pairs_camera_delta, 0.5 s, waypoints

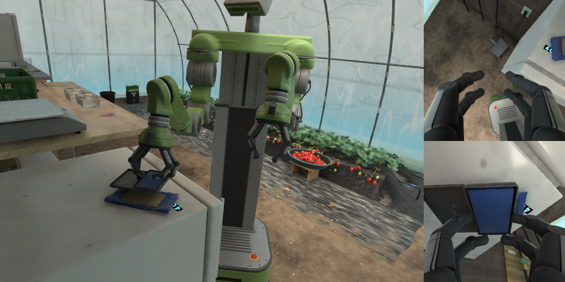R -174 108 774, -14 99 2, 97 14 -20, 64, tips 18 -44 147, 18 36 136, -18 18 129, -18 -18 130. L 153 42 757, -17 99 2, -94 -17 29, 36, tips 18 26 147, 18 -26 146, -18 -26 147, -18 26 147. Camera 453, 6 -93 -35

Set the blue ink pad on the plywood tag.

R: position x=+4 y=+42 z=-16 rotation rx=-0.5 ry=-1.4 rz=-0.6 grip=-15 thumb thumb_x=+0 thumb_y=+18 thumb_z=-3 index index_x=+0 index_y=-21 index_z=-7 middle middle_x=+0 middle_y=+0 middle_z=+0 ring ring_x=+0 ring_y=+0 ring_z=+0 | L: position x=+0 y=+0 z=+0 rotation rx=+0.0 ry=+0.0 rz=+0.0 grip=+1 thumb thumb_x=+0 thumb_y=+0 thumb_z=+0 index index_x=+0 index_y=+0 index_z=+0 middle middle_x=+0 middle_y=-1 middle_z=+0 ring ring_x=+0 ring_y=+0 ring_z=+0
